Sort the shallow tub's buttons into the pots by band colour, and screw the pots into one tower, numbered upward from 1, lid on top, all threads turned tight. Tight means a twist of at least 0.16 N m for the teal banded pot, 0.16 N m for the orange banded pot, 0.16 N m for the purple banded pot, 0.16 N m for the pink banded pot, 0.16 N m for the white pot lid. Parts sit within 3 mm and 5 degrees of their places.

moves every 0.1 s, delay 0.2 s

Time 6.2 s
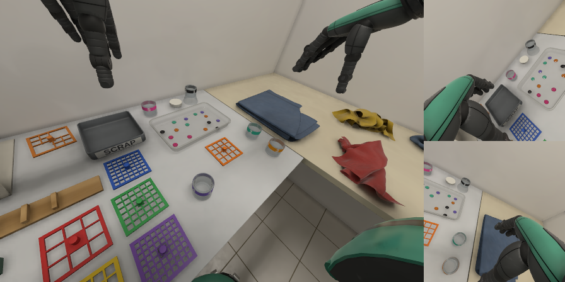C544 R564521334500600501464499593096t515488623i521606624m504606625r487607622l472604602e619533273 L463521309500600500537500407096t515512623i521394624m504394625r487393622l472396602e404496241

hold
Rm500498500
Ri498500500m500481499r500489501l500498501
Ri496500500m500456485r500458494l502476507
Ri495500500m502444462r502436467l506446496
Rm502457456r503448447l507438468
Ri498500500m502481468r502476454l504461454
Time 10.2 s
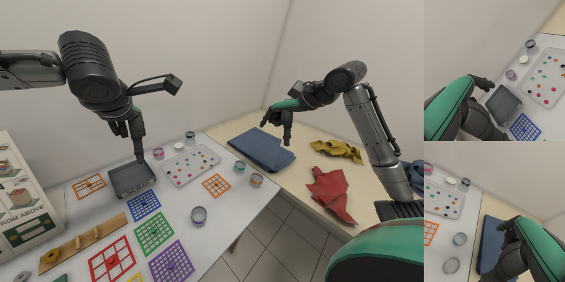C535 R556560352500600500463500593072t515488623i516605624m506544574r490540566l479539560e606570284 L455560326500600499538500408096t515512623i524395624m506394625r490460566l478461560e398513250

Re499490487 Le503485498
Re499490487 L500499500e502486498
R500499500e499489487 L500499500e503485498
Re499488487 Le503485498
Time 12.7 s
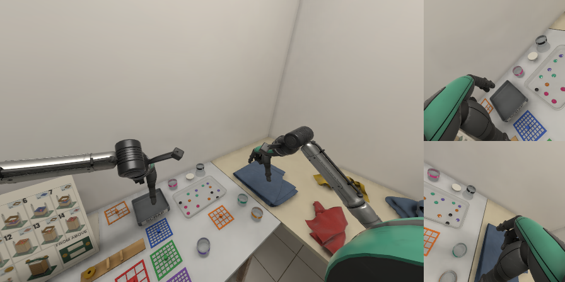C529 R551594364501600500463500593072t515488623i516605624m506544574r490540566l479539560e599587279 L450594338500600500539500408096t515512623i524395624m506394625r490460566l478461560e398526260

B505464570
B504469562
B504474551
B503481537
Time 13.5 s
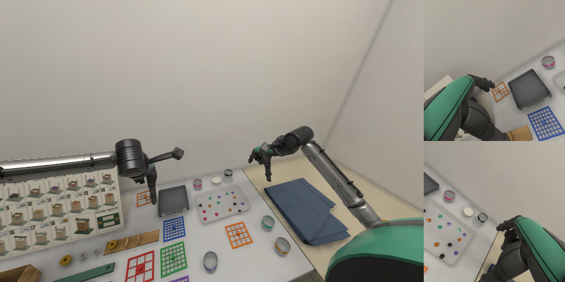C529 R551594364500600500463500593072t515488623i516605624m506544574r490540566l479539560e598587278 L450594337499600499539500408096t515512623i524395624m506394625r490460566l478461560e397526259

hold
hold
hold
hold
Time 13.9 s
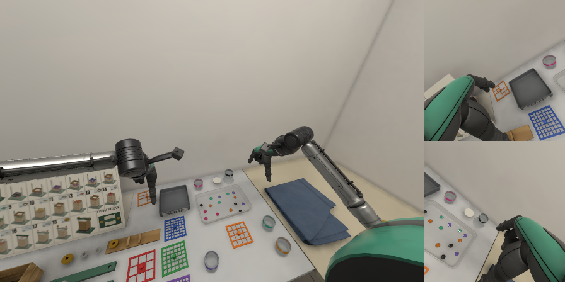C529 R551594364501600500463500593072t515488623i516605624m506544574r490540566l479539560e599587279 L450594338500600500539500408096t515512623i524395624m506394625r490460566l478461560e398526260

hold
L498499498
R499502501500499500500t500506501i499495501 L495499495500502500500
R498505503500497500500t500511501i499489501 L489499489500504500500
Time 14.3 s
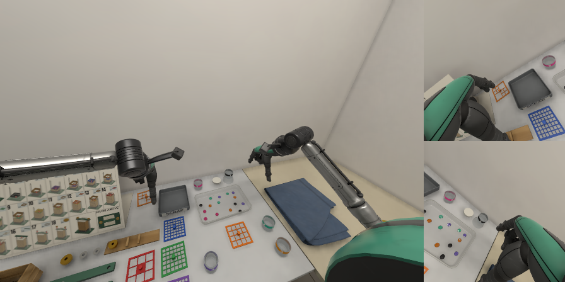C529 R551594364500600500463500593072t515488623i516605624m506544574r490540566l479539560e599587279 L450594338499600499539500408096t515512623i524395624m506394625r490460566l478461560e397526259

R495509506500495500500t500512501i500489501 L478499479500506500500
R493512508500494500500t500511499i500488496 L467499470500509500500
R490515510500492500500t500510494i500487488 L457498461500512500500e463501442
R489518511500490500500t500512487i501486483 L451498455500514500500e464503429
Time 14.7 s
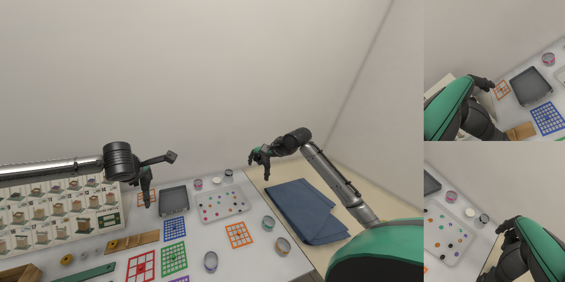C529 R550596365501600500459500591057t515498624i515595625m506544574r490540566l479539560e598587279 L445593333499600499534500406096t515512623i524395624m506394625r490460566l478461560e392526253

R489520512501489500500t500511484i501489487 L450498452500514500500e469511421
R489520512501490501500t501510487i502490493 L450498453500514500500e478517418
R490520512500490501500t501511493i501490498 L450498453499514500500e488520417
R490521512500490500500t501510498i501495500 L451498454499514500500e498523421
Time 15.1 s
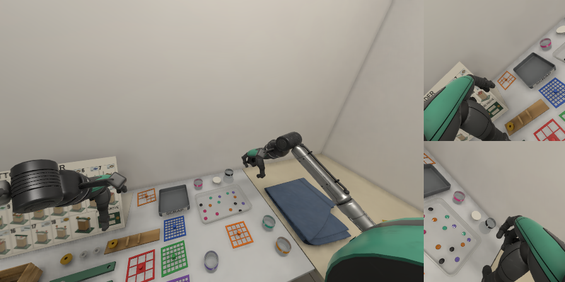C529 R546603370501600500447500585033t516512613i516578609m506544574r490540566l479539560e597587282 L427593316500600500516500401096t515512623i524395624m506394625r490460566l478461560e378528226

R489520513501490500500t501510499i500495500 L456498459499513500500
R489520513501490500500t500503500i500499500 L462499466499511500500
R489520513500489500500t500502498i501492497m500500498r500501498l500501498 L473499476500508500500
R490520513500489500500t500497500i500497500m501500500r500501500l501500500 L484499485500505501500
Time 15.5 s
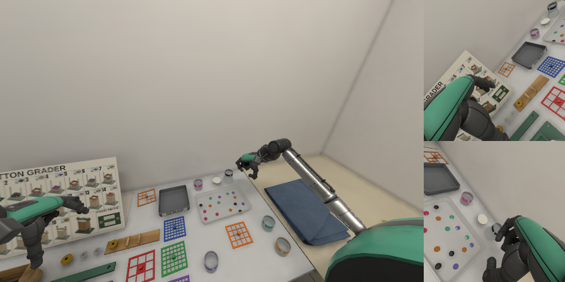C529 R542612375500600500436500577017t517524607i517570608m506544574r490540566l479539560e593588286 L408592298500600500497500400096t515512623i524395624m506394625r490460566l478461560e376538195

R490520513500490500500t500502500m500500501 L493500494
R490520513501490500500t500503500i500498500m500500501l500500501 L498500498
R489520513501490501500t501510497i502491496m500500497r500500498l500500498
R489520513500490500500t500501500i500500501m500501500r500499500l499500500
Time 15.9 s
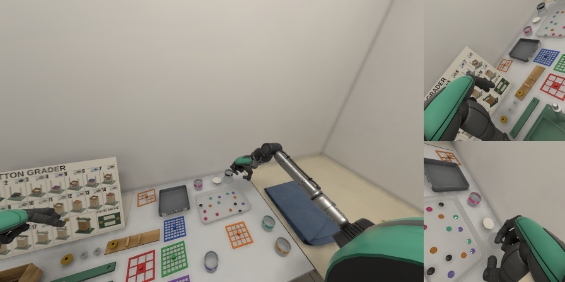C529 R538620380500600500425501566014t517525606i518565607m507543574r490540566l479539559e587589291 L400592291500600501488501401096t515512623i524395624m506394625r490460566l478461560e378542184

R490519512500490500500i499503501m500500501r500500501l500500501
R491518512501491500500l500500501
R492516510501492500500
R493512508500494500500
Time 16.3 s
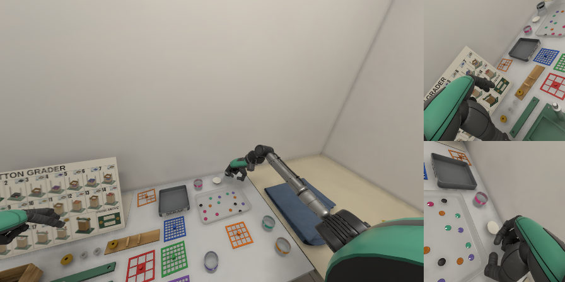C529 R533629386500600500416500554009t517530605i518563607m506544574r490540566l478539559e580589296 L400592290500600500489500401096t515512623i524395624m506394625r490460566l478461560e378542184

R496506505500496500500
R499503502t501500500
R500501500
hold
